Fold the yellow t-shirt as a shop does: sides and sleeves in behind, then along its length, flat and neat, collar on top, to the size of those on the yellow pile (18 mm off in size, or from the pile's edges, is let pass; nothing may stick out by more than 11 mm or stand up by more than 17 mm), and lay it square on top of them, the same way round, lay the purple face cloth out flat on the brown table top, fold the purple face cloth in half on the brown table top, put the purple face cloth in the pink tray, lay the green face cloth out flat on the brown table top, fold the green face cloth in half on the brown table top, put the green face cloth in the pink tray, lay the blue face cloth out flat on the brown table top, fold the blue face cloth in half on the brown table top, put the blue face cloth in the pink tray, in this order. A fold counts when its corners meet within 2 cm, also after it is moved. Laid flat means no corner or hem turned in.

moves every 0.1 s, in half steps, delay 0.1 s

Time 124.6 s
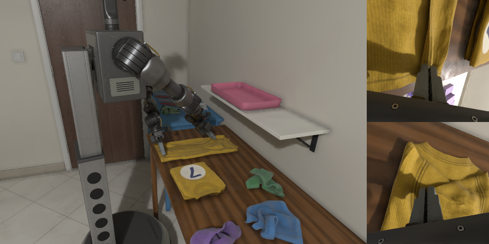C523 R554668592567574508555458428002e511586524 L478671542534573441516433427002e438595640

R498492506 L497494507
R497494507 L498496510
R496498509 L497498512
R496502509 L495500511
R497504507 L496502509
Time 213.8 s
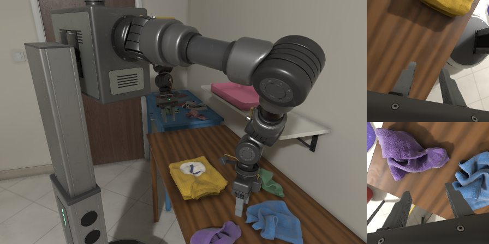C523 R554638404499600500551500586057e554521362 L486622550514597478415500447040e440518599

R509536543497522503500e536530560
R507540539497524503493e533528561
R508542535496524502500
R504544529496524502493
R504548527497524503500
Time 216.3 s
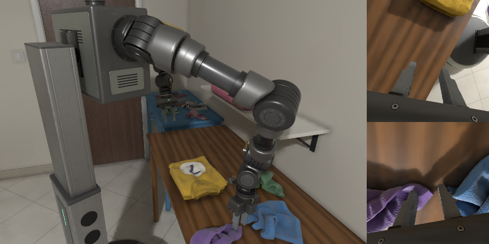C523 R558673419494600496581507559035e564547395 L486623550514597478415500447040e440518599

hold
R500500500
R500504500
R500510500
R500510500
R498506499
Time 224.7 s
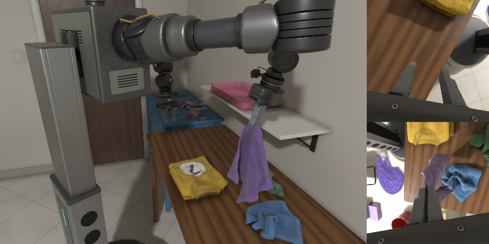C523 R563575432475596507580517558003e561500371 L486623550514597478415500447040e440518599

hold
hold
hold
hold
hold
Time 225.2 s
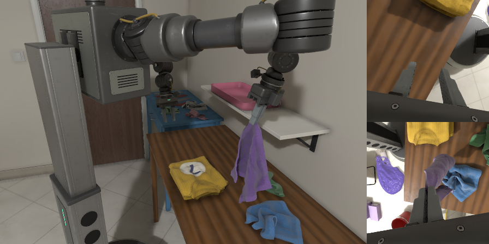C523 R563575432475596507580517558003e561500371 L486623550514597478415500447040e440518599

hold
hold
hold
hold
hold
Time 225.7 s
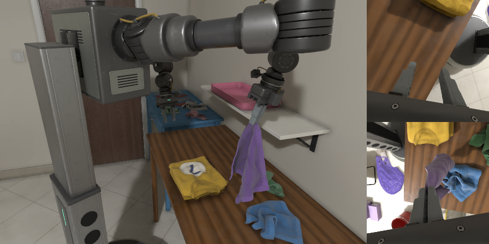C523 R563575432475596507580517558003e561500371 L486622550514597478415500447040e440518599

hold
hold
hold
R500494503 L499500502500500500520
R502484507502500501500 L498498506498500499500
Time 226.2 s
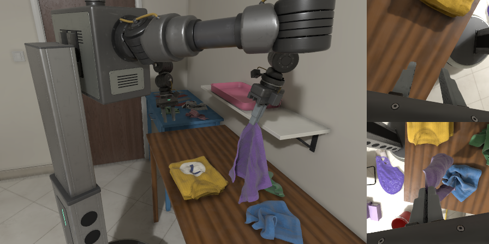C523 R563575432475596507580517558003e561500371 L486622550514597478415500447040e440518599

R503474513502500504500e504482508 L497498510497500497500
R503464518503500505500e502470510 L494496513495500496500
R503454525503500505500e504466514 L493496515494500495500
R504446529505502507500e503464518 L492494519492500494500
R502440535505502509500 L492492522489500494500
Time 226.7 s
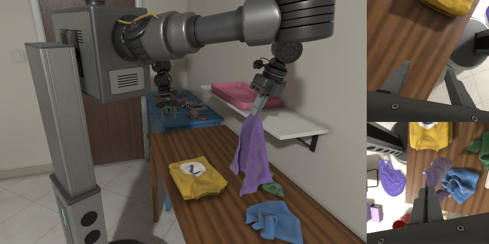C523 R564567436471595510579518558003e561495373 L485622553516595474415500447060e436518601

R502438542506502508500 L491492526488500493500
R494444555508502509500 L490492531486500491500
R487454567510502510500 L489492535485500490500
R478468575513502506500 L489494535485500490500
R471478580514500501500 L491494534485498490500
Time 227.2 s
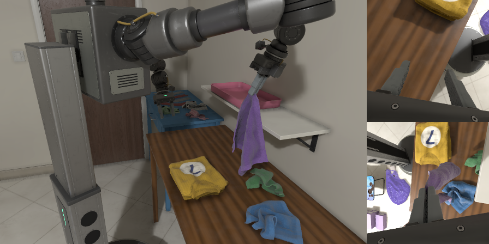C523 R563554450465592516579520558003e563487380 L483620560523590464415500447060e424519606

R467486579515500497500 L494494529486496491500
R467490579515500497500e509488528 L497494526486496491500
R465492578515502497500e509490528 L498496524488498493500
R463494578514500499500e511488534 L498496524489498491500
R461494579513500497500 L498496524489498491500
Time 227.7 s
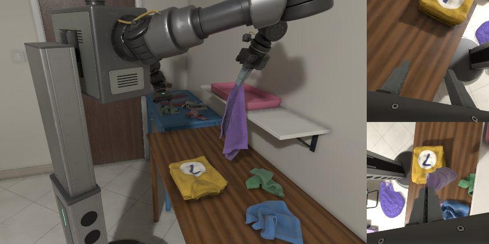C523 R555551469467590527579511560003e565484387 L482619568530584455416500445060e413521609

R463496578513500497500 L497498523488498493500
R463496578513500497500 L498498522488498493500
R463498578514500499500 L498496522488498493500
R464498576514500499500 L497496523491498492500
R463498578513502497500e510490554 L497496523491498492500
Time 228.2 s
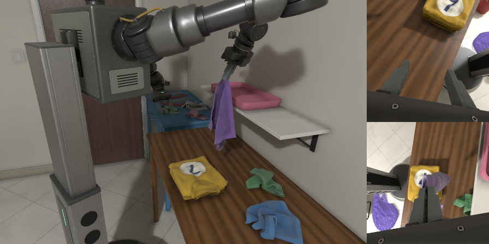C523 R545550489468588536579504561003e569482399 L482618573536577447417500444060e407523610

R463500578511502499500e508488560 L497496523489498491500
R461502577511500499500 L498494524488498493500
R461506577 L495496525489498494500
R462508575507500501500 L497496523491498492500
R464512576507500501500 L497496523491498492500
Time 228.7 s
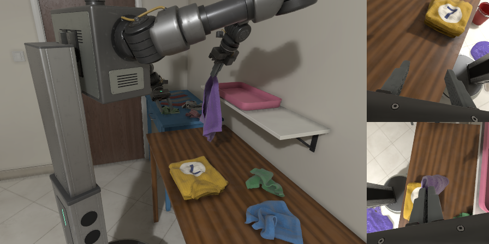C523 R536551508469585543579498561003e571480415 L481617579542569441418500442060e403526610

R462512575510500500500e500504572 L497496523491498492500
R461514574510500500500 L497496523491498492500
R460516571508500499500 L496496520491498492500
R463516571507500501500 L496496520489498494500
R464516566507500501500 L498496519489498494500
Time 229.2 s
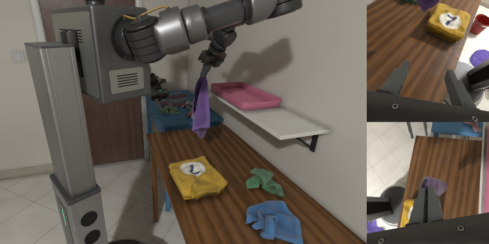C523 R526554526469582548579495561003e571482435 L480616585547562437419501441060e400528610

R468518562507500501500 L498498519492500494500
R471518554507500501500e489512555 L497496516494500495500
R475514547506500499500e488506547 L499496514494498495500
R478512536 L498498512495498496500
R483508527503500500500 L498498509497500497500
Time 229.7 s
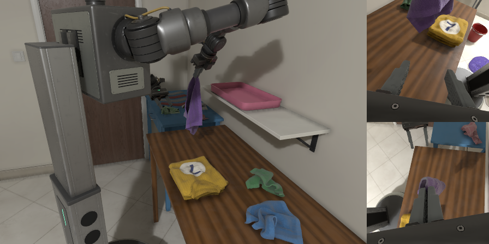C523 R519559541468579552579492560003e569486450 L480615589550555433420500440060e399531610

R488506518 L499498504497500497500
R495504509503500500500
hold
hold
hold
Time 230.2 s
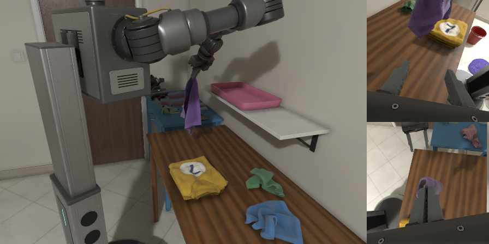C523 R517560544468578553579491560003e567487454 L479615590551553432420500440060e398532609

hold
hold
hold
hold
hold
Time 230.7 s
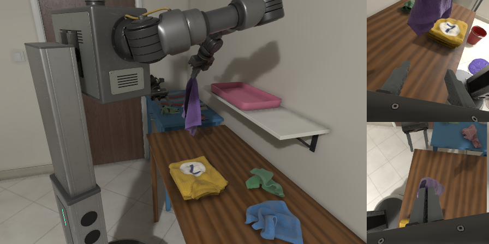C523 R517560544468578553579491560003e567487454 L479615590551553432420500440060e398532609

hold
hold
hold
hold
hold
